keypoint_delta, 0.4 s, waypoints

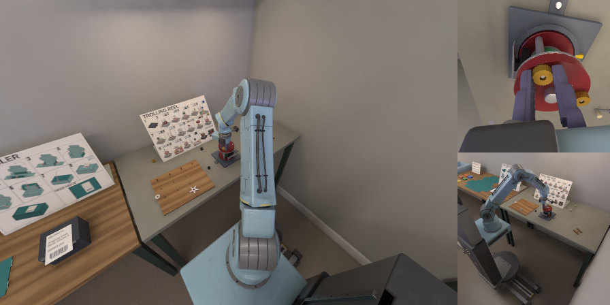R -20 597 648, 0 100 0, -87 -1 50, 19. Base. Camera 1512, 0 70 72, 100 0 0

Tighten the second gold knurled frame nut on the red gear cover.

R491500496473500489532500509 B500500500
